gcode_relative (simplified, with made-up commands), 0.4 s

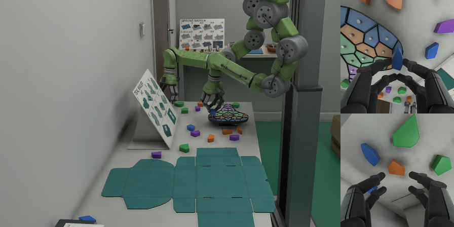R 544 -268 53, 15 18 -97, -78 63 0, 51, tips 18 -33 147, 18 34 146, -18 34 146, -18 -34 146. L 313 -12 93, 9 -20 -98, 91 42 0, 19, tips 18 17 146, 18 -18 146, -18 -6 143, -18 6 143. Base. Camera 440 1956 769, 4 -94 -34, -100 -3 -3

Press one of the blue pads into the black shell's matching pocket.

T1 G91 G1 X-1.2 Y-0.2 Z-4.3 A0.0 B0.0 C0.0 S50.9
T2 G91 G1 X0.6 Y-0.2 Z-6.0 A0.0 B0.0 C0.0 S4.4
T2 M100 (index) 0.0 -1.5 0.1
